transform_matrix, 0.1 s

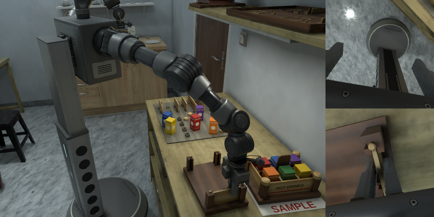R 206 -824 81, 0 0 -100, -39 -92 0, 14. L 338 189 421, 0 0 -100, 0 -100 0, 110. Base. Camera -393 -1201 770, 53 71 -46, 79 -61 -2
right matrix: 0.919 -0.395 -0.001 0.206 -0.395 -0.919 0.000 -0.824 -0.001 0.000 -1.000 0.081; gripper: 0.014
left matrix: 1.000 0.002 -0.001 0.338 0.002 -1.000 0.000 0.189 -0.001 0.000 -1.000 0.421; gripper: 0.110
base: 0.000 0.000 0.000

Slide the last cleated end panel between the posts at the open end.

right matrix: 0.919 -0.395 0.000 0.206 -0.395 -0.919 0.000 -0.825 0.000 0.000 -1.000 0.095
left matrix: 1.000 0.001 0.000 0.338 0.001 -1.000 0.000 0.189 0.000 0.000 -1.000 0.421
base: 0.000 0.000 -0.001
